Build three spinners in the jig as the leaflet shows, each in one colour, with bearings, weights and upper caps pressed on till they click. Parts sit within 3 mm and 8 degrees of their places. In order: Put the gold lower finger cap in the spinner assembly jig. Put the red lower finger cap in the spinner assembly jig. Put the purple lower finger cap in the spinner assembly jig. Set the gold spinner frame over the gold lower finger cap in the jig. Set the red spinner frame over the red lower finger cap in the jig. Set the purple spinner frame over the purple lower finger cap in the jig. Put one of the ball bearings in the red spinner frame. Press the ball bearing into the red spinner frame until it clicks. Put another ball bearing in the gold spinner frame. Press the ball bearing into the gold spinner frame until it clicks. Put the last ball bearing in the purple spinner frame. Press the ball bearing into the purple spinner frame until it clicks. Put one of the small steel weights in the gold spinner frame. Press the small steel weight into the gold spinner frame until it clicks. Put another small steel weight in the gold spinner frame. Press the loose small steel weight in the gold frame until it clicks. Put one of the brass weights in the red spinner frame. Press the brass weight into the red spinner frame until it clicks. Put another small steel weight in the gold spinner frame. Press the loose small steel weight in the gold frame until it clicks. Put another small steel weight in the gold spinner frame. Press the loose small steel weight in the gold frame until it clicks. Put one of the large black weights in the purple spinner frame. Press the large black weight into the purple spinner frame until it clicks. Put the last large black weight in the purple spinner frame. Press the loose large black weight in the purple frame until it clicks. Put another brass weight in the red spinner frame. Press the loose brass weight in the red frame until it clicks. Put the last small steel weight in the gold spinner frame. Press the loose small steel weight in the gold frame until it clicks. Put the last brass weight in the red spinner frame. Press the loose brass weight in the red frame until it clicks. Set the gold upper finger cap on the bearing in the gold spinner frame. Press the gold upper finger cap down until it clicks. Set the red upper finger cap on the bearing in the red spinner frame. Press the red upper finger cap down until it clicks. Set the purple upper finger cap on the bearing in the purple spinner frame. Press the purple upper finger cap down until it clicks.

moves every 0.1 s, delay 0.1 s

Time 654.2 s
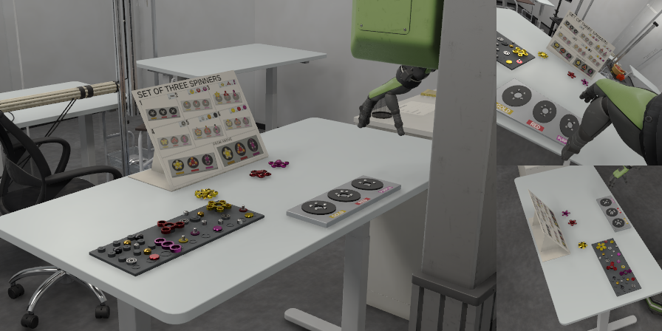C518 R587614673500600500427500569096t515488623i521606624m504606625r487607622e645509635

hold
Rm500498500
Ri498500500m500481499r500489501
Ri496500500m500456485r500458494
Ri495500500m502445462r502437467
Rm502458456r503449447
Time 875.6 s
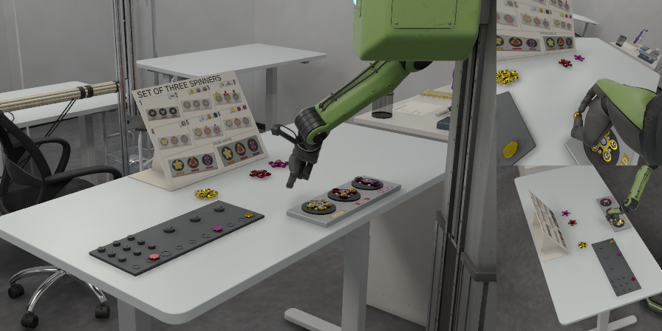C518 R531650659474597502526505596004t518533607i518559608m507545563r489543556e593554626

R551507530504518501500
R546509526504517501500
R539510521503515501500t500505497i501495497
R525510514502510501500
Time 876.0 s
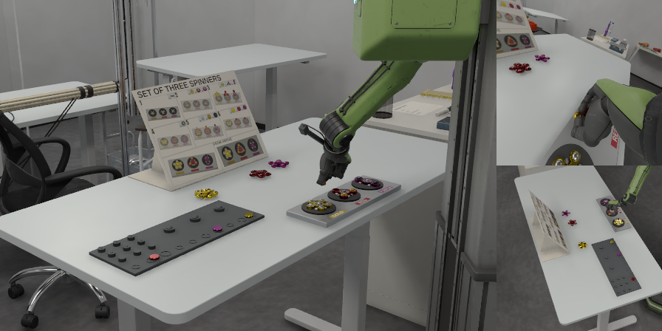C518 R554653672475596514550500586004t518533607i518559609m507545563r489543557e597551627

R513509508501506500500
R505506503t500504498
R501502500500501500500
hold
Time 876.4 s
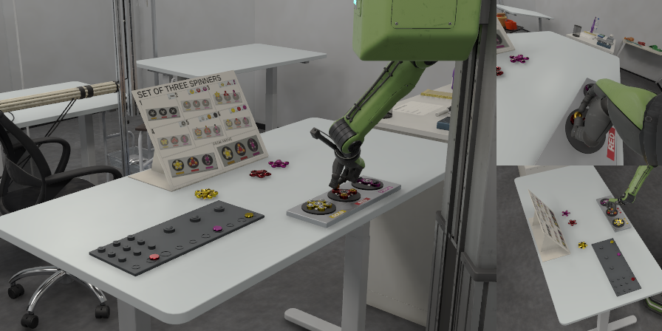C518 R561657676476595519559499581004t518533607i518559608m507545563r489543557e597553625

hold
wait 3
R500501500
R500502500
R500502499
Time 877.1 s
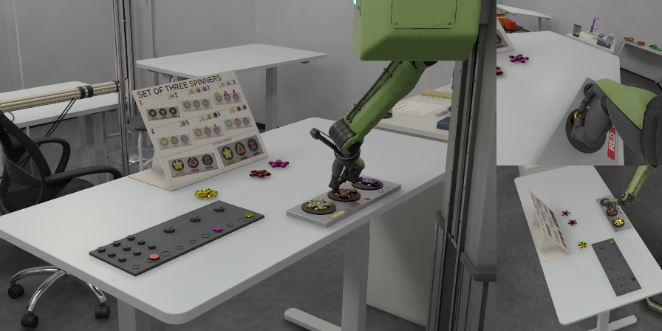C518 R561657676475595519559500580004t518533607i518559608m507545563r489543557e597554625

R500502499
R500502500500501500500
R500502500
hold
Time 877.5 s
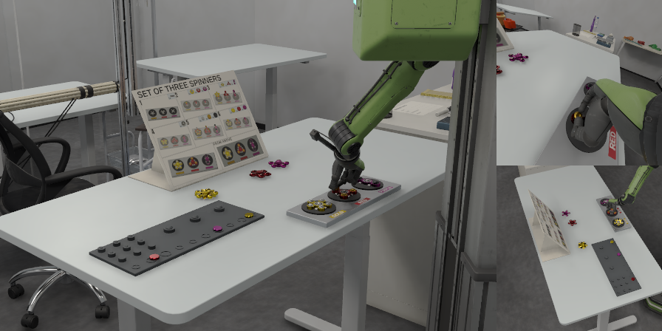C518 R561658676476595519560500580004t518533607i518559608m507545563r489543557e596555624

R500502499
R500503500
R500503500t500503498i500496498
R500501499500500500500t500501499i500499499
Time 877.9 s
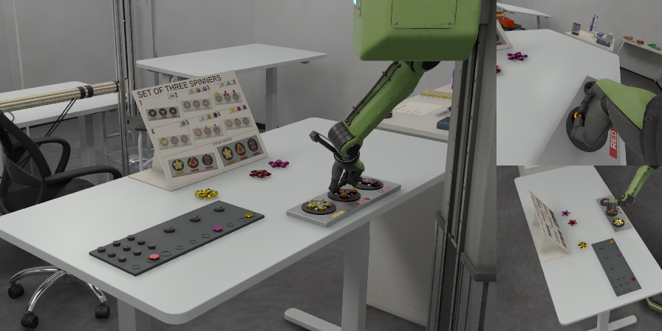C518 R561659676476595518560500580004t518533607i518559608m507545563r489543557e596556624

Rt500499500i500501500
Rt500497500i500502500
R500500500t500496500i500504500
Rt500498500m500499504r500499503
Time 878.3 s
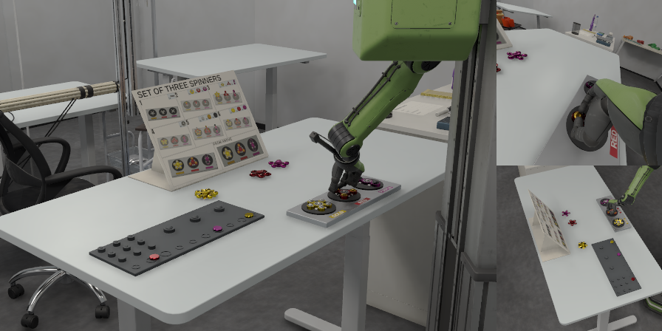C518 R561659676476595518560500580006t518532606i518560608m507545563r489543557e596556624

Rm500498507r500499505
Rt500501500m500498508r500499505
Rm499500506r500499505
Rm499501504r500499504
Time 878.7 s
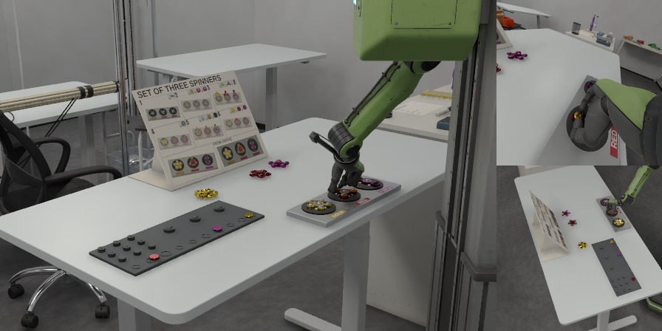C518 R561659676476595518560500580008t518530606i518563608m507543570r490542561e596556624

Rr501499503
Rm500500502
Rr500499501
R500499500
R500496500r500500501
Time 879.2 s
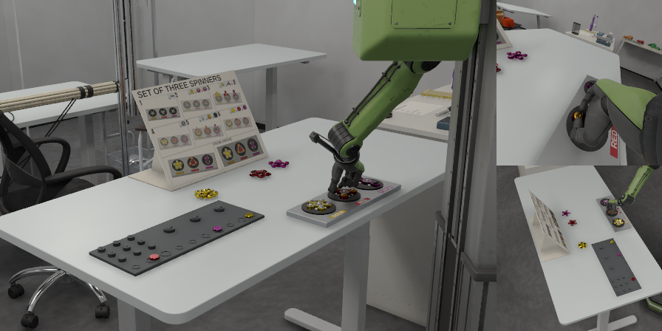C518 R561659676476595518560500580008t518530606i518564608m506543574r490540566e596556624

R500494500500498500500t500504500i500495500
R500495500499493498500t500505500
R500496501498489495500i500494500
R499497501498487494500i501494500
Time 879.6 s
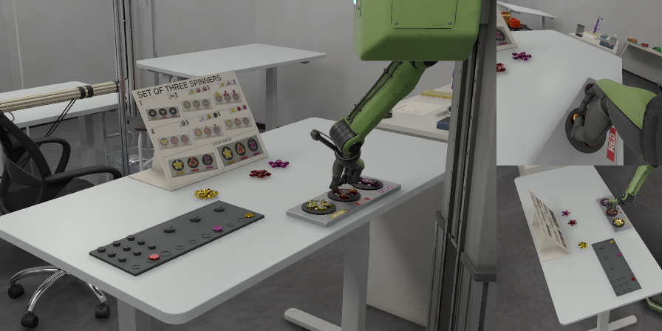C518 R561657676477596516555499584002t518534606i518560608m506543574r490540566e597554625

R498498500497486494500t500501500i501494500
R499500500497485494500t500501500i501494499
R499501501497486495500t500502500
R500502501498489496500t500503500i500497499
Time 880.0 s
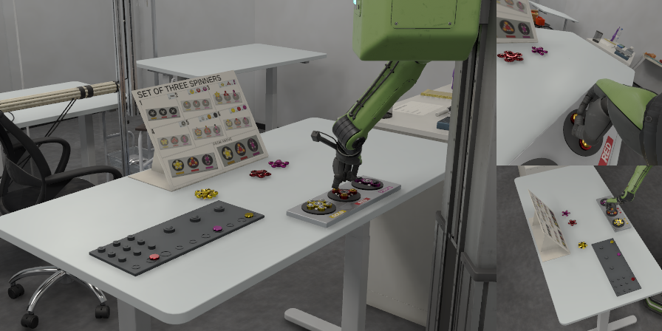C518 R561657676483598507535499593000t518536607i519553608m506543574r490540566e597551627

R500502501499492497500t500504500
R500502500499496498500t500504500i500499500
R499502500t500505500
R499504500t500502499i500498499
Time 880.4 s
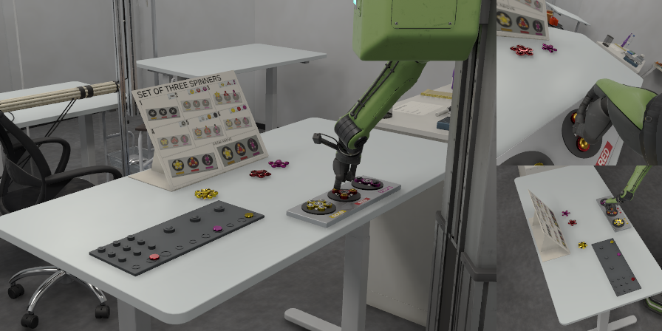C518 R561658676487599504526500597000t518539607i519552608m506543574r490540566e597551627

R500507501t500502498i500497498m500500498r500500498
R500509502t501507496i502492495m500500497r500500497
R499509502499500500500t502512493i503487493m500500497
R499508502t503515492i503486492m500500497r500500497
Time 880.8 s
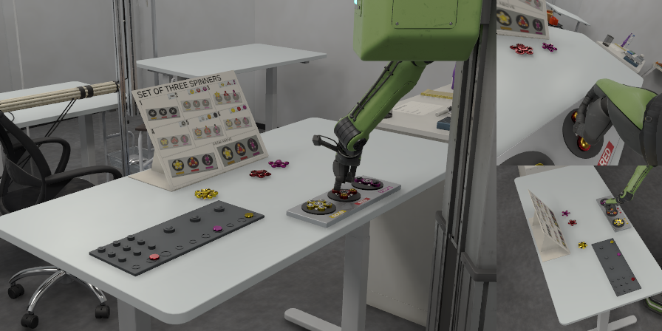C518 R561659677487599504526500597000t517540605i520551606m506543572r490540564e596552626

Rm500500497r500500497
Rm500500497
Rm500500497r500500497
Rm500500497
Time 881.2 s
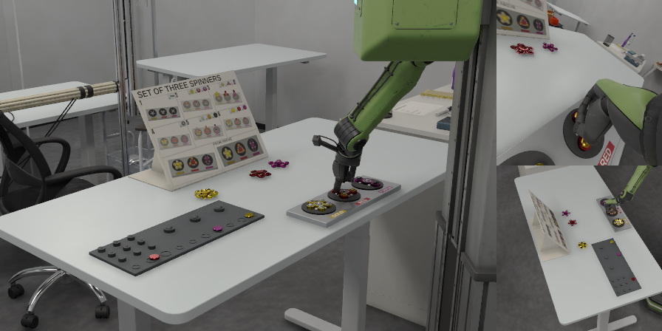C518 R561659677487599504526500597000t517540604i520550606m506543568r490540561e596553626

R500505501m500500497r500501497
R500502500
R500499500t502511495i502491495m500500501r500500501
R500495499500500500500t501503499i500500499m500500502r500499505
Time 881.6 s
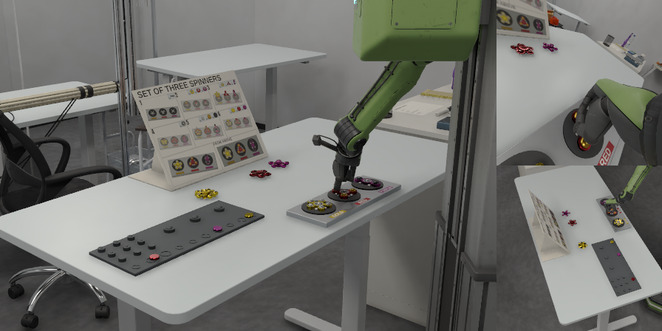C518 R561659677487599504526500597000t517540605i520550606m506543565r490541558e597552626

R500490499t500498501i499506501m500500507r500500507
R498486498501499501500t500496501i499507501r500499506
R489482493500493500500t500488502i498513501m500500505r500500504
R477480487498486498500t500487502i498512501
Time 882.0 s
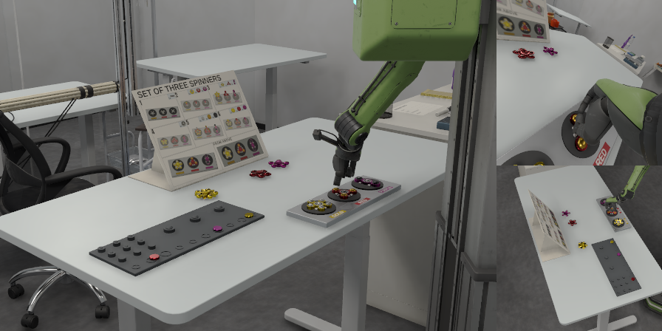C518 R560654676486599504524500597000t517538606i519556607m506543572r490540565e598548629

R464485479497480497500t500490501i499509500m500500502
R454492472496476497500t500496499
R449497469497474498500
R448499468498474499500
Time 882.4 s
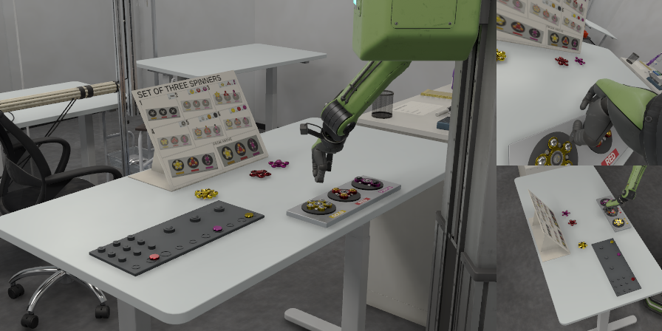C518 R543649666490599496492503600013t517527607i517567608m506543574r490540566e596542633

R449502468499474500500
R450505469500473500500
R450509470501474501500
R452512471502477502500
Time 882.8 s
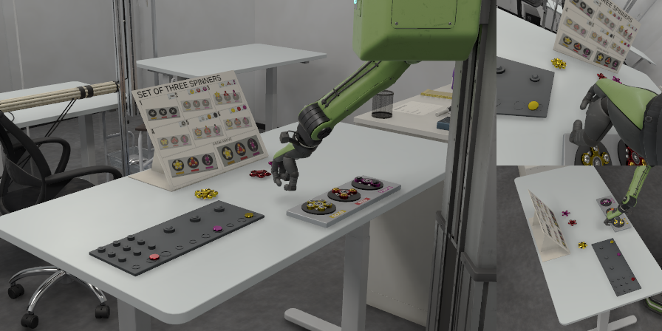C518 R521650652494599492454504589014t517527606i517567608m506543574r490540566e593552629

R458516474503481502500
R467519480503486501500
R481517488502492500500
R492513495500496500500
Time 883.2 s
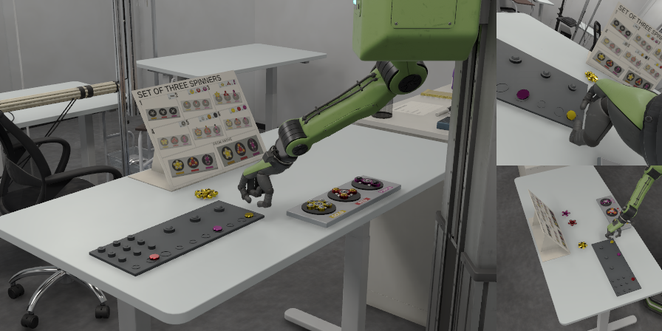C518 R504657642494600494433500574014t517527606i517567608m506543574r490540566e585566618

R498508499
hold
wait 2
R500499500500500500500
hold
